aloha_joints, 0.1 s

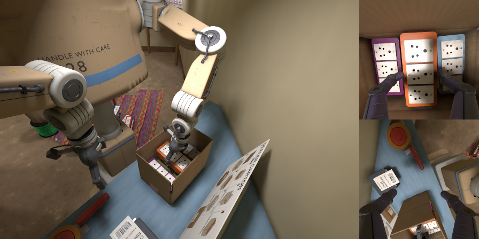R joints 101 12 -110 127 -70 -2 48, 261 -137 262, 0 0 -100, -91 42 0, 95, tips 0 -56 146, 0 55 146. L joints 85 4 -123 83 -57 6 81, 340 123 137, -12 0 -99, -2 100 0, 66, tips 0 44 146, 0 -39 147. Torso joints 722. Base. Camera 588 -173 741, -45 55 -70, 73 68 7
[1.483, 0.076, -2.154, 1.444, -0.994, 0.100, 1.410, 0.52, 0.000, 0.044, 0.146, 0.000, -0.039, 0.147, 1.758, 0.213, -1.922, 2.221, -1.218, -0.037, 0.831, 0.75, 0.000, -0.056, 0.146, 0.000, 0.055, 0.146, 0.722, 0.000, 0.000, 0.000]

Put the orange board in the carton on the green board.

[1.430, 0.065, -2.175, 1.396, -0.961, 0.064, 1.383, 0.40, 0.000, 0.021, 0.142, 0.000, -0.007, 0.138, 1.757, 0.213, -1.922, 2.220, -1.218, -0.037, 0.831, 0.75, 0.000, -0.056, 0.146, 0.000, 0.056, 0.146, 0.722, 0.000, 0.000, 0.000]
